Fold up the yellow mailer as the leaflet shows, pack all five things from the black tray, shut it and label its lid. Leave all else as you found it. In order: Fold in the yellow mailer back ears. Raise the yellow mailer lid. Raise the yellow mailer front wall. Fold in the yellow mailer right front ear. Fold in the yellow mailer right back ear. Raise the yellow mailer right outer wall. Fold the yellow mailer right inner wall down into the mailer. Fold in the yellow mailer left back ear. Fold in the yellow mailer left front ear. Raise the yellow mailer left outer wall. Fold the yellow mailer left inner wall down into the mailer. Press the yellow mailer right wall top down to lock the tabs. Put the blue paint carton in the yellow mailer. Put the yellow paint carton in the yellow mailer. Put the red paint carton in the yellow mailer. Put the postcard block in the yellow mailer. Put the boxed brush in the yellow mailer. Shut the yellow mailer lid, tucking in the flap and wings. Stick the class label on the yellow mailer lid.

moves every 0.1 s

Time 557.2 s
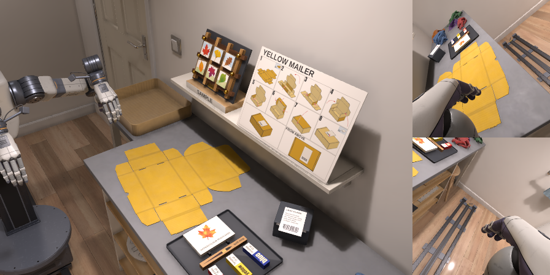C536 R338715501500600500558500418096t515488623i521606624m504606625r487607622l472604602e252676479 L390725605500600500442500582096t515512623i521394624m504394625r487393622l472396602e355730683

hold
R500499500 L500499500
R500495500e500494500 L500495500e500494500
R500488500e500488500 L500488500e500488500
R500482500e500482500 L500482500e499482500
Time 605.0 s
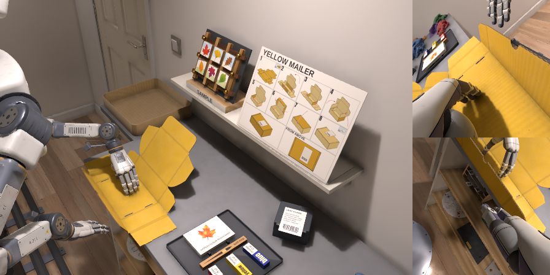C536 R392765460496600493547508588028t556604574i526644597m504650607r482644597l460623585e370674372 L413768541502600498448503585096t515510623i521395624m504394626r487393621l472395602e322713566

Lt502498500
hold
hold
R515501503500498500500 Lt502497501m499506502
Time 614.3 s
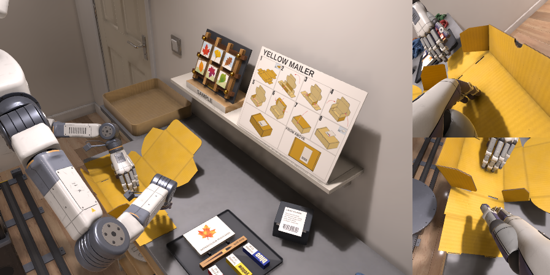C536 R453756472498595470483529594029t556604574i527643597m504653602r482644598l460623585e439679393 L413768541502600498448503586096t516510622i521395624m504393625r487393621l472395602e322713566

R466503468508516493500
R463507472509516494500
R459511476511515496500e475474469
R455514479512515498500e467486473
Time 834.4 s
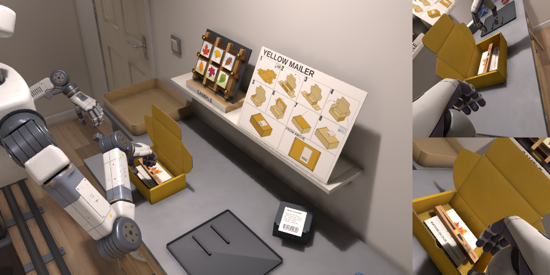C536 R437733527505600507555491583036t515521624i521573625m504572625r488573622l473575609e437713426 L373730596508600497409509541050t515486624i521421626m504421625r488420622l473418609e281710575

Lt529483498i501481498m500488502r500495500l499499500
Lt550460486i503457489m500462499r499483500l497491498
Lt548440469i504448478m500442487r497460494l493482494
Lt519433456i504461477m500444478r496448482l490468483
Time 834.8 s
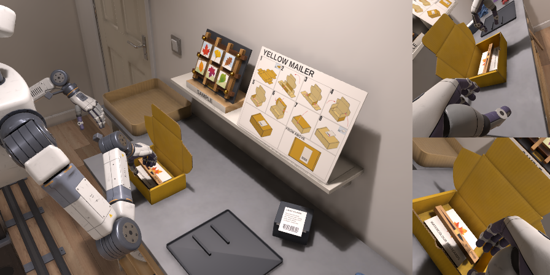C536 R437733527505600507555491583036t515521624i521573625m504572625r488573622l473575609e437713426 L373730596508600497409509541054t566450612i524380616m504383625r486400622l470409607e281710575

Lt489445461i502479483m501465479r497461481l491471481
Lt487471478i501490490r498481487l495482487
Lt493489491m500495494r499490491l498492493
Lt495496498r499493494l499496495
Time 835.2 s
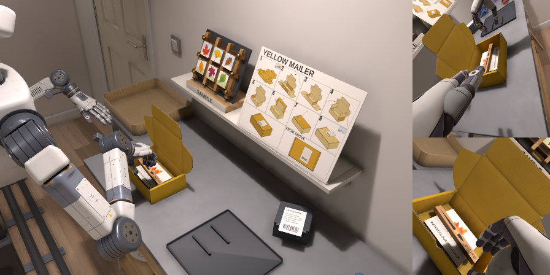C536 R437733527505600507555491583036t515521624i521573625m504572625r488573622l473575609e437713426 L373730596508600497409509541030t560398574i526357598m505348604r483360603l461380589e281710575

Rt504502501i500504500m500501500 Lt495498501r499495495
Rt527515498i501522499m500513503r500505501 Lt496499501
Rt547535486i503545491m500541501r498525501l497508499 Lr500498497
Rt547554469i504555481m500558492r497546494l493521495 Lr500498498
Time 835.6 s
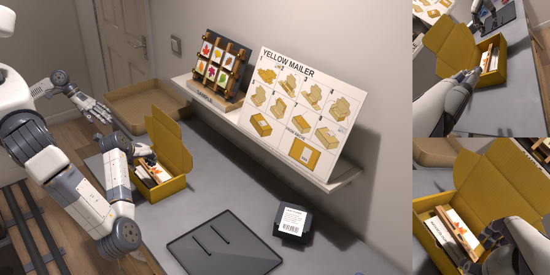C536 R437733527505600507555491583042t543535622i522596624m504589629r487581623l472577609e437713426 L373730596508600497409509541029t556396575i526357597m504347602r482356600l460378585e281710575

Rt521562457i504542478m501559479r496558480l490536485 Lr500498497
Rt496551461i503523483m501536481r497545477l491537479
Rt486529478i501509491r498524483l495525482
Rt489512492i501507493m500509491r499508492 Lr500501500
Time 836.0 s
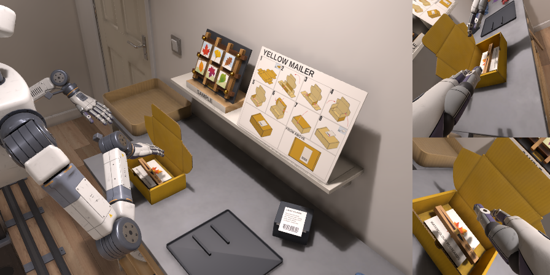C536 R437733527505600507555491583027t563600575i526639602m504646609r483642601l461619590e437713426 L373730596508600497409509541029t556396575i526357597m504347602r482355597l460378585e281710575

Rt493503500m500507493r500503496l499504495 Lr500500501
R503496494500496500500l499502498 L506500495500499499500
R508490485501489500500t499500500i500501499 L515500488499497498500
R513484476502483500500t499501499 L523500482499495497500r500499498
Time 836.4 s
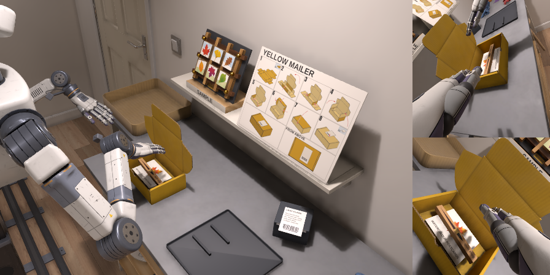C536 R438731525505600508550491586030t556603575i527643597m504653602r483645598l460623585e439710422 L376730594510599496409510540029t556396575i526357597m504347602r482355598l460378585e282711574

R514482472502480500500 L526500479499494496500
R514481472502480500500 L527500479499494495500r500498498
R513481473502480500500 L526500480499494496500r500499498
R512479478502482500500 L526500480499494496500r500498498e518515486
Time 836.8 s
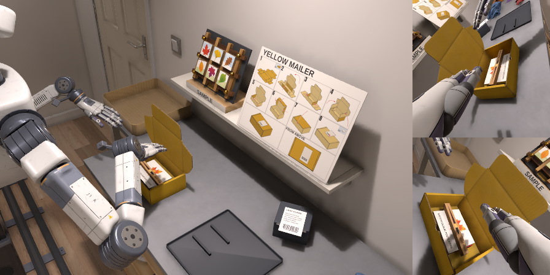C536 R443724514503599511525488596030t556604574i527644597m504654602r483645597l460623585e447693404 L386730585515599496407515532029t556396575i526357597m504347602r482355597l460378585e287716571

R511478486503485499500 L526500480499494496500r500500499e519516484
R507477502503492500500 L526501479499494496500r500501501
R502475521503499500500 L526501480499494496500r500501501
R497473537503505500500 L527501480499494495500
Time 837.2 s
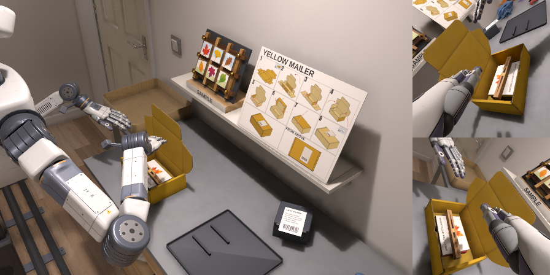C536 R446715514502599516512484598030t556604574i527644597m504654602r483645597l460623585e451685402 L397730577520598496405521524029t556396575i526357597m504347602r482355597l460378585e295722565

R495472546504508499500 L526501481499494495500
R496472549504509499500 L526500481499494496500
R498474549504509499500 L525500480499494496500e521511478
R506480548503507500500 L526500479499495496500e521511476
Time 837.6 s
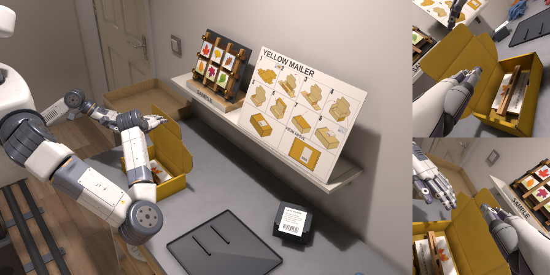C536 R445704533505598520522479595030t556604574i527644597m504654602r483645597l460623585e455695426 L407730570526597497405526516029t556396575i526357597m504347602r482355597l460378585e302726557

R516489548502504500500 L526501479499495495500
R519496537501502500500 L521500484499495496500
R511499520 L511500491
hold
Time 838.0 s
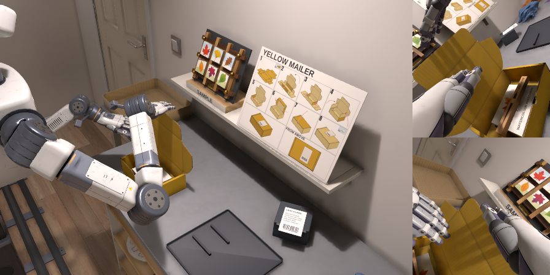C536 R451701548505598521526478594030t556604574i527644597m504654602r483645597l460623585e457696442 L416730563531595497405531509029t556396575i526357597m504347602r482355597l460378585e309729550

hold
hold
hold
hold
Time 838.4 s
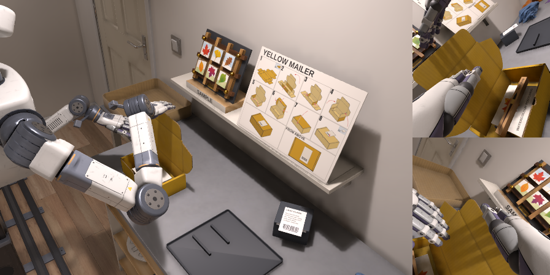C536 R450701547506597522526478594030t556604574i527644597m504654602r483645597l460623585e457696441 L415730563531595497405531509029t556396575i526357597m504347602r482355597l460378585e308729549

L500501501
L500501501
hold
hold
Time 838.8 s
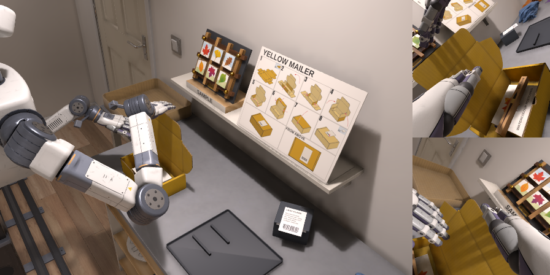C536 R450701547506597522526478594030t556604574i527644597m504654602r483645597l460623585e457696441 L415731563531595497405531509029t556396575i526357597m504347602r482355597l460378585e308729550

hold
R501508500 L506500504
R501515500 L511499508
R501520500 L514499510
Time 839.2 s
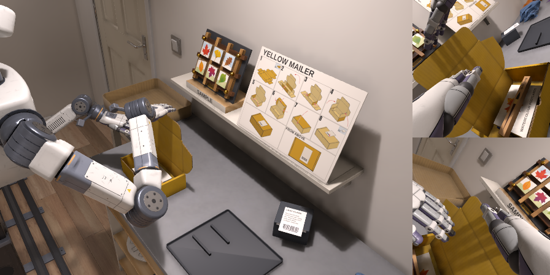C536 R450705547506597522526478594030t556604574i527644597m504654602r483645597l460623585e456697440 L418730565531595497405531509029t556396575i526357597m504347602r482355597l460378585e310729551

R501519501 L514500511
R500519501 L514500510
R499519500 L514500510
R497516498 L514500510
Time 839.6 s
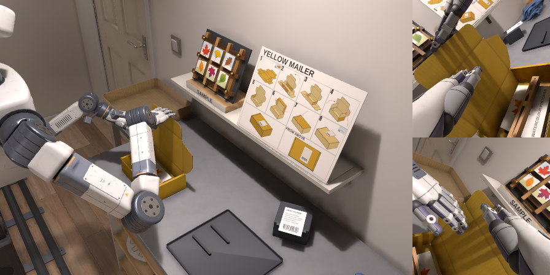C536 R451710548506597524526475593033t556604574i526650589m504655599r483645597l460623585e454700438 L424730569531595497405531509029t556396575i526357597m504347602r482355597l460378585e316729555

R495513496i501494508 L513501510
R489514492i502493509m500497504 L509500507
R484517488i502492510m501496505
R481520486i502491511
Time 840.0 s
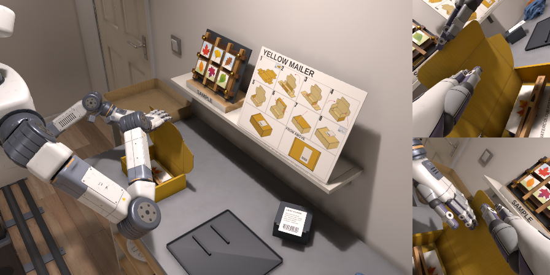C536 R446712545507596526526473593034t556604574i527650588m504657597r483645597l460623585e451702434 L426730571531595497406531510029t556396575i526357597m504347602r484356598l460378585e319728556

R482521486i502491511 L499502501
R486520490i501491511m501494507 L488507499r498499499
R492517494i498492509m502493508 L475513497e472502489
R494514495i498492509m501493508e499500498 L467516496e464500486
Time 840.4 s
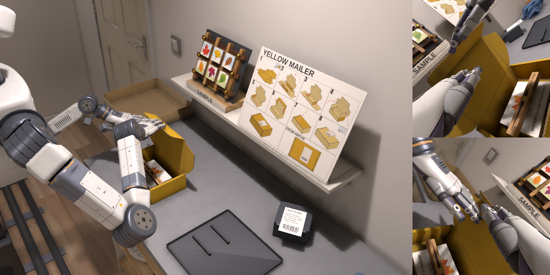C536 R441718541506597525526474593030t556604574i530644596m504654601r483645597l460623585e448705430 L420733570531595497405531509029t556396575i526357597m504347602r482355597l460378585e314729555

R493512495i497492509e500500499 L465515498500501501500r501501500
R495511494494500501500i496492508m502495505 L466508512501505504500
R497511495492501502500 L466501528502510507500
R500512497492501502500i496496504 L466497540502512509500
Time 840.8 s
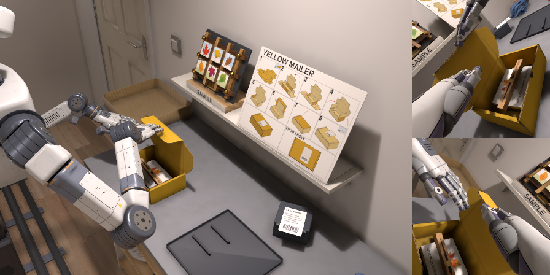C536 R439721539506598520526479594026t556604574i529638602m505652603r483645597l460623585e448705429 L406736576525597497405525518029t556396575i526357597m504347602r483356597l460378585e301726559

R501514500i495497503 L466496542502513510500e484477544
R501515499i495498502 L465496541502513510500e486477540
R501515499i495499501m500496505 L467495540502513510500e489477537
R502515500i497502498 L474497542502514509500e497477537
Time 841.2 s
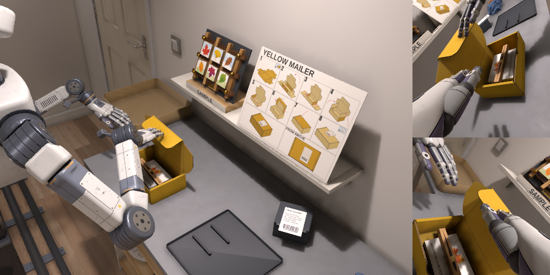C536 R439725538505598518526481595025t556604574i524635605m506654602r483645597l460623585e447706429 L392734592512599497407512536029t556396575i526357597m504347602r483356597l460378585e295717575

R503515502i500506494 L484498546503515509500e508477537
R504516503i503507493r499499501 L496500550503515509500e521479538
R504512502i503506495m499496505 L504500548504514508500
R501496499i502503497 L505500532503510505500
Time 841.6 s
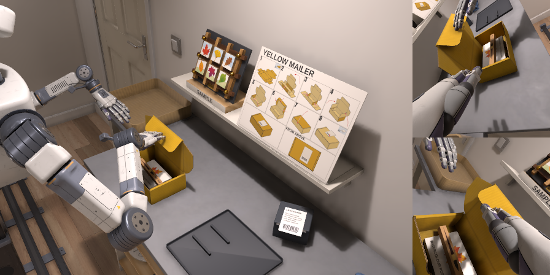C536 R440729539505598518526481595029t556604574i526643597m505653603r482646595l460623585e446707428 L390734611501600500416501554029t556396575i526357597m504347602r483356597l460378585e301708590

R498478497m499497503 L503500514
R501467500m498495505r500498503
R507465505i500499500r500500501
R514472512501500500500i500499500m498498502
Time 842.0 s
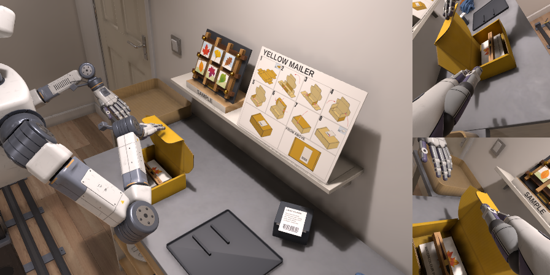C536 R441717540505598517527482595025t556604574i526640602m504648608r482645598l460623585e450704432 L390734613500600501417500556029t556396575i526357597m504347602r483356597l460378585e304707592

R519481518503500499500i501503496m499499501
R522494523507500498500m500504495r500502498
R520504524510500498500m501505494
R513507516508500498500
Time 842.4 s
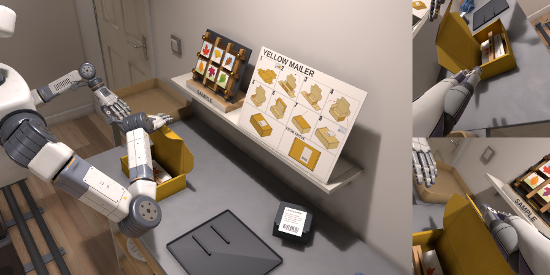C536 R449715549507596526526473593027t556604574i527640601m504652603r482646597l460623585e451703436 L390734613500600501417500556029t556396575i526357597m504347602r483356597l460378585e304707592

Ri500503496
R501500502
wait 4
L500500499
hold
hold
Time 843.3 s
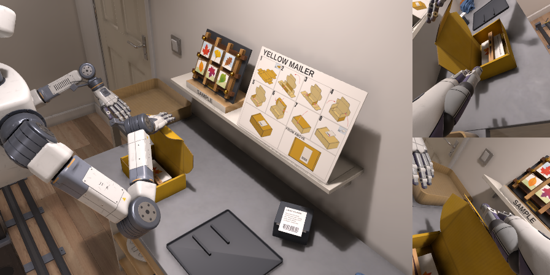C536 R450716550508596528526471592028t556604574i526640601m505653602r482646597l460623585e450704436 L390734613500600501417500555029t556396575i526357597m504347602r483356597l460378585e303707592

hold
R500507501 L517499511501506501500
R501514501 L535498523501511502500
R502519502 L547497531502514503500
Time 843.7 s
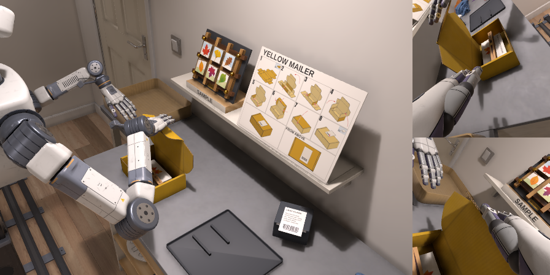C536 R450719550508596528526471592028t556604574i526640601m505653602r482646597l460623585e450705436 L398733618499600501422498563029t556396575i526357597m504347602r483356597l460378585e312705595

R503520502 L548498531502513503500
R502519501t499500501 L547498527502509502500
R501519500 L544498520501505501500
R501519500i501502497 L539499502501502500500
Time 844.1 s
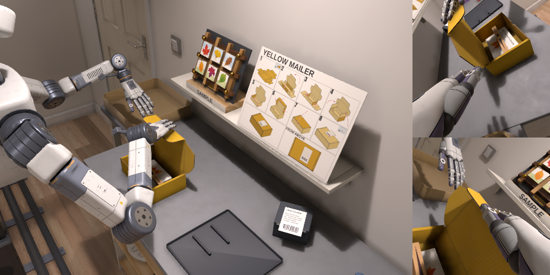C536 R450725550508595529526469592030t556604574i526644596m505653602r482646597l460623585e447707434 L416733627496600503430495571029t556396575i526357597m504347602r483356597l460378585e337697601

R502520501 L531500484
R502517501t501500500i501497503 L510502474
Ri501496504r500499500 L490501474
Rm500498503 L476501477500498500500
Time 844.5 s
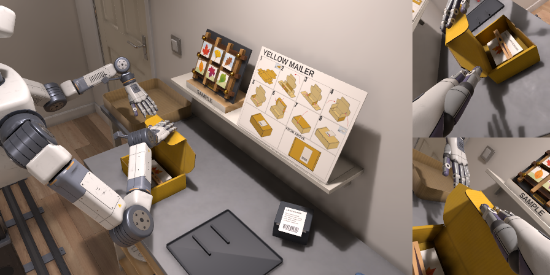C536 R451728551509594532525466591032t557604575i526646594m504656599r482647596l460623585e446708433 L419733618497600504430495571029t556396575i525357597m504347602r483356597l460378585e339699599

Rt498501500i501495504 L474501477500497500500
Rt499500500i502495504m500497504 L476502476500497500500i503500500
Ri502496503m500496505r500498502 L479502474499496500500i504500500
Ri501495504r500499500 L484502471499493500500i505500500
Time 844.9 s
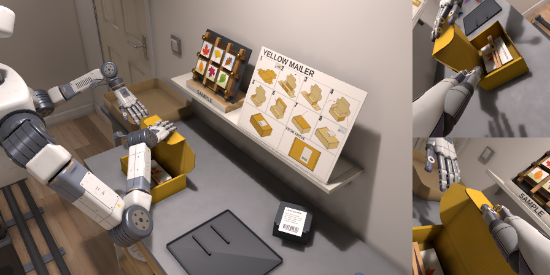C536 R451728551510594532525466591032t555604575i527646592m504655600r482646596l460623585e445708433 L409733608497600504426495567029t556396575i527357597m501347602r483356597l460378585e325705596

Ri501492507m500496505r500498502 L489501469499489500500
Ri501495506r500499500 L494501467500487500500i500500499e482516483
Ri501495507r500497501 L498501466500485501500i499500500m505499500
Ri500495507m501497504r500499499 L503502466500485501500
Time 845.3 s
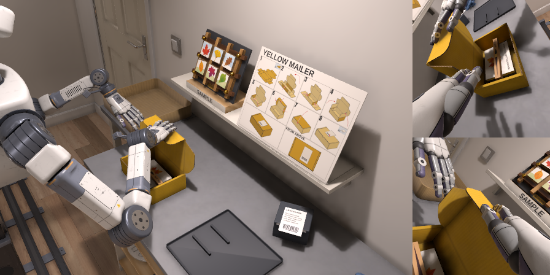C536 R451728551510594532525466591032t555604574i528646592m504655600r482644598l460623585e445708433 L406733595496600503414495550029t556396575i527357597m501347602r483356597l460378585e317711590

Ri500494508r500500498 L506501466499484500500m506500499
Ri500493509m501496505r500501498 L510501467500483500500m506502502
Ri500490511r500500501 L514501468500482500500m506499498
Ri500491510m501494506 L519501474500484500500
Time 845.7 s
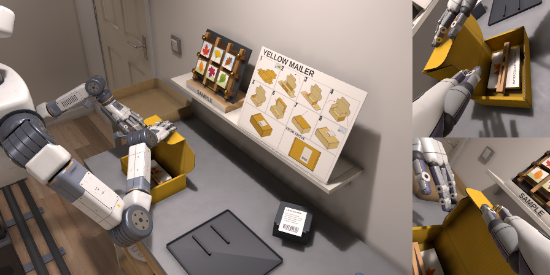C536 R451728551509594533525466591032t555604574i527646593m504656599r482645596l460623585e445708432 L410733582495600502404495528027t556396575i527357597m506351608r483356597l460378585e316716582

Ri500491510m501494507r500500501 L522501480500486500500m503495493
Ri500490511m501493507 L524501485500487500500m501494492
Rm501493507 L523501487500488500500m500494491
Ri499491510m501493507 L516500492500492500500m499494490
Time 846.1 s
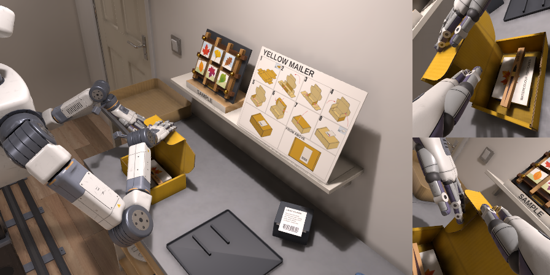C536 R451727551510594533525466590031t555604574i527644595m504654601r482645597l460623585e445708433 L418733575495600501401495511028t556396575i527357597m508349605r483357598l460378585e324720577

Ri499492509m501494505 L505500498500498500500m498494491r499499499
Rm501493506 L489501509500507500500m498497493r500498499
Rm501495503 L476501519500515500500m497498496e476492514
Ri499492509m501495504 L472500529500518500500m497499497e474488519
